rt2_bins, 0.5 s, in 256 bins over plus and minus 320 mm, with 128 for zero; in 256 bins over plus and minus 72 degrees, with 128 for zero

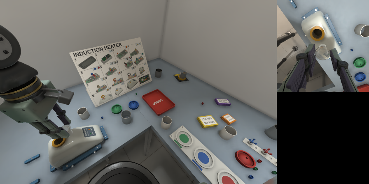R 461 143 169, 0 -1 -100, 97 -26 0, 33. Base. Camera 234 -27 465, 69 -24 -68, -32 -95 0

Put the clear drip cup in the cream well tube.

0 127 139 126 128 128 128 188 128 128 128
